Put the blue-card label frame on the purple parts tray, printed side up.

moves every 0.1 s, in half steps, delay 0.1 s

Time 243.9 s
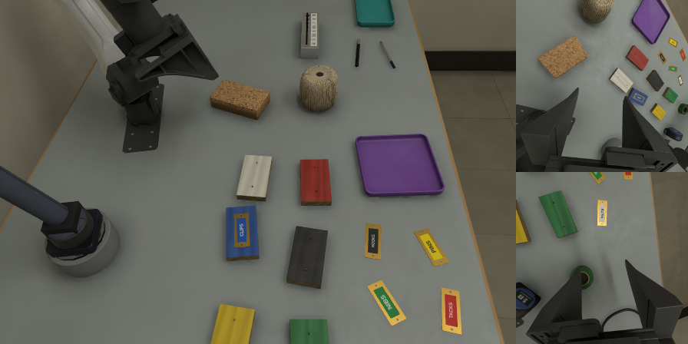C552 R519611250528593523596474485075 L473599381539591485532471410075

hold
L504498483492492501500
L510494458482482505500
L519492424462468505500
L529492393442458502496
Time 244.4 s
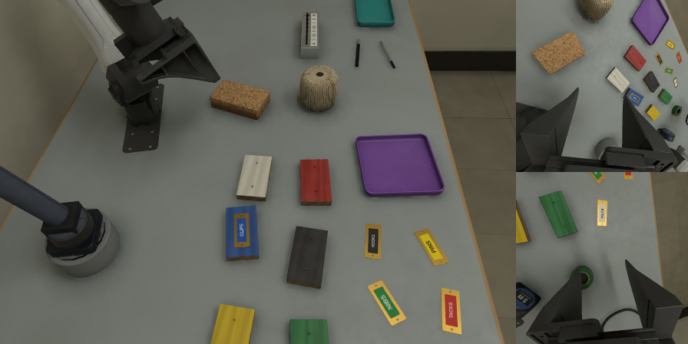C552 R519611250528593523596474485075 L474599378539590482538466414075

L533502368428450504500
L537512349419446514482
L534534347428442535500
L532554358448442560487
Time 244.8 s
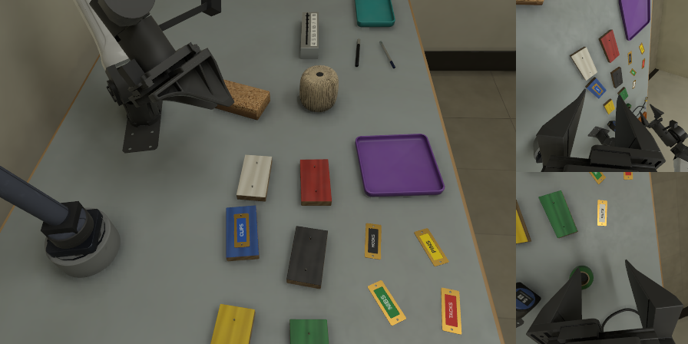C552 R519611250528593523596474485075 L480599355545579458561439450053

L523572379473442581500
L514574403491444590500
L510572430502448585500
L505570453506454572500
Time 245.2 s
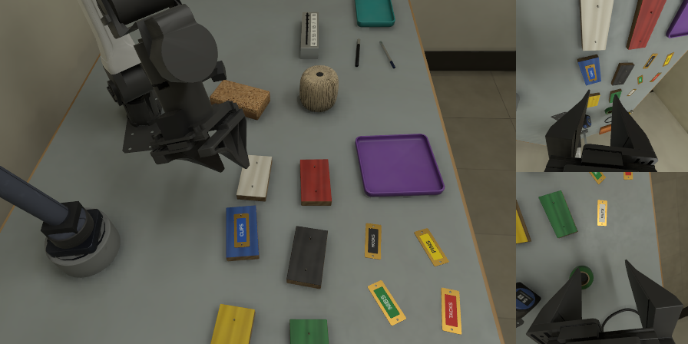C552 R519611250528593523596474485075 L484610335522587456594469485040

L504566469506464554500
L503560479505476534497
L500548486503486518497
L501530490
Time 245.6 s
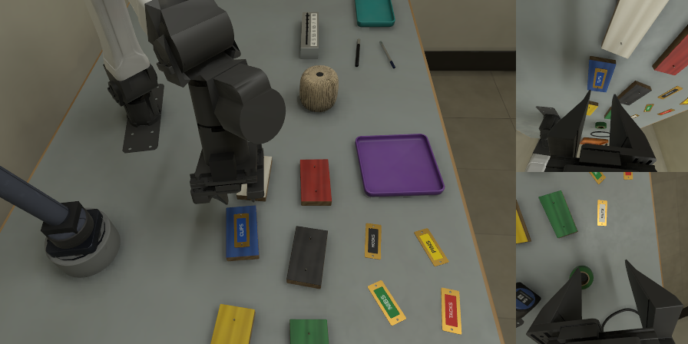C552 R519611250528593523596474485075 L484621330503592461600498504037

L505516493
L502512498
L500512502
hold
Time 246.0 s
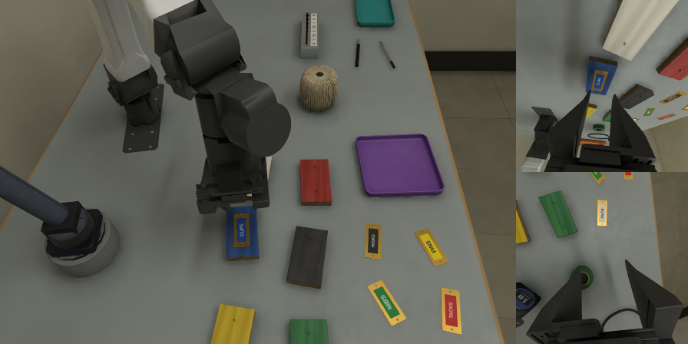C552 R519611250528593523596474485075 L485624328503592460600499506037

hold
L498508498
L496516486498500502500
L494524475496500503500
L492534473496500503500
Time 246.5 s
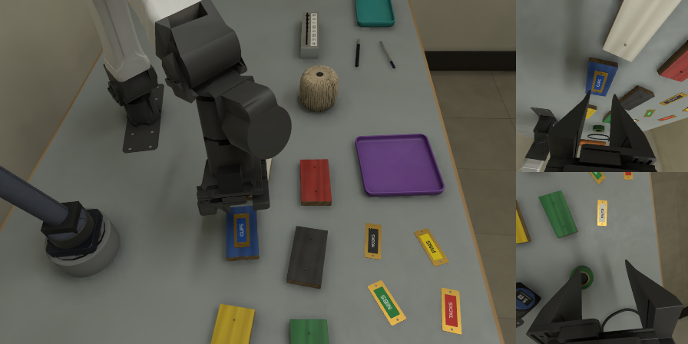C552 R519611250528593523596474485075 L485625328503592460600500506037

L493540477496502503500
L494540487
L493536497501500504500
L481544519509498509500
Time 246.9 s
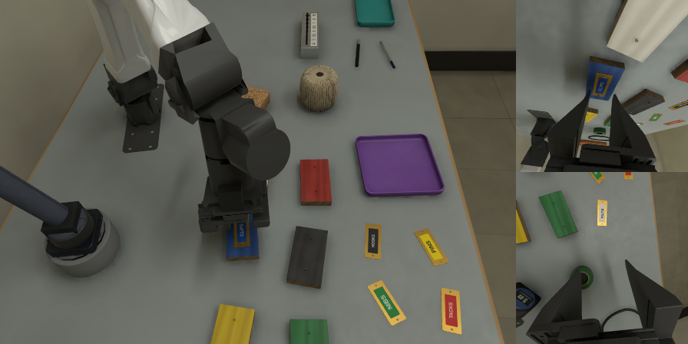C552 R519611250528593523596474485075 L484630324502591458600500505037

L468554543520500515500
L457566563531500520500
L441584583540500526500
L427598610551498533500
L413610626560498538500
L411612628562498539500
L415608627560498538463
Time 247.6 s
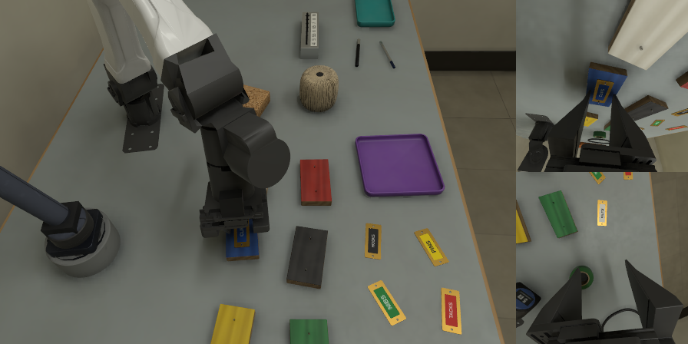C552 R519611250528593523596474485075 L483634326500592461600502505037

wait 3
L421602621
L431594607551498531500
L444580589542498526500
L454572571535498521500
L462562556529498518500
L472550542522500515500
L482534527514500510500
L489518510507500503500
L499504496500500500500
L503500495498500498500
L503498495
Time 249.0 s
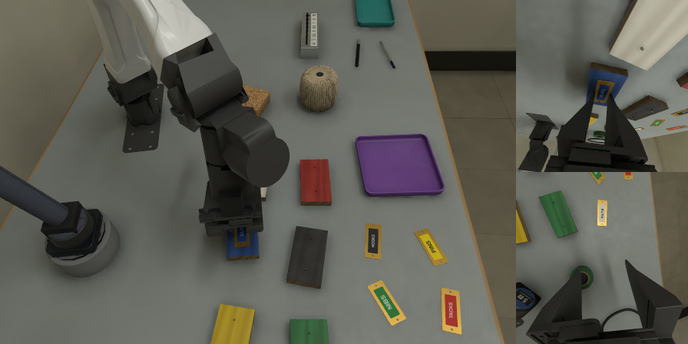C552 R519611250528593523596474485075 L484633325501591459600501506023

L501494494
L501490494
L503482495
L501476496
L501466494
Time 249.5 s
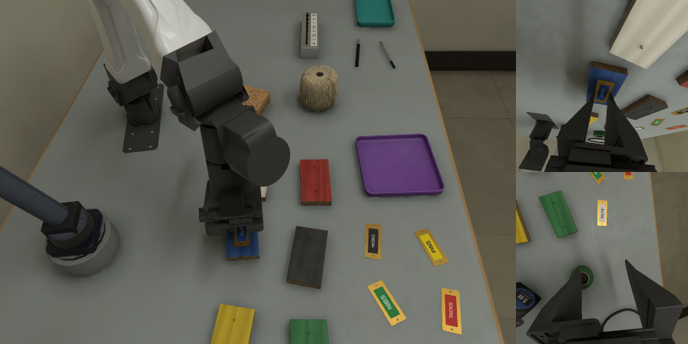C552 R519611250528593523596474485075 L484631324501591459600501506023

L501462496
L501468496
hold
hold
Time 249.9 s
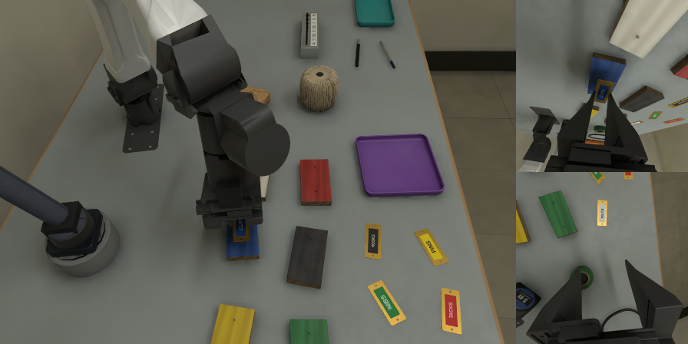C552 R519611250528593523596474485075 L484627324501591458600501506023

hold
L523480509490496499500
L551466519480488499500
L587456532465476497500
L614456544459464494500
